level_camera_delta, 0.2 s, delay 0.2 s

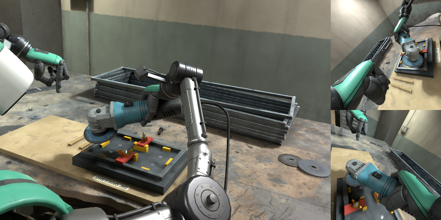R -37 341 826, -26 96 9, -32 -17 93, 26, tips 22 28 122, 18 76 124, 4 62 123, -12 64 120, -27 69 109. L -306 296 913, 23 97 7, -92 24 -31, 0, tips 21 -44 80, 18 -45 124, 6 -44 74, -10 -40 66, -23 -38 60. Base. Camera 500, 2 35 94, 100 -7 0

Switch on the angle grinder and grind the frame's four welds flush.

R499497498500500503484t500536484i502474494m501494497r500500500l500500500 L499499498500500500500t500500500i499498500m500500500r500500500l500500500 B500500500
